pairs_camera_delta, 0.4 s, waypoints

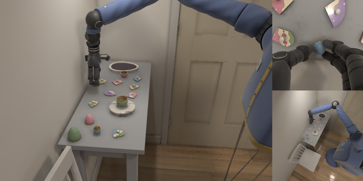R -228 -55 1379, -1 87 49, -9 49 -87, 16, tips 0 -18 176, 15 20 178, -15 21 178. Base. Camera 701, 1 -87 -50

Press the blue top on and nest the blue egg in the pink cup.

position x=+20 y=+34 z=-136 rotation rx=-0.1 ry=+0.1 rz=-0.1 grip=-15 thumb thumb_x=+0 thumb_y=+9 thumb_z=-4 index index_x=+0 index_y=-8 index_z=-3 middle middle_x=+0 middle_y=-8 middle_z=-3 | base forward=+0 left=+0 turn_left=+0.0
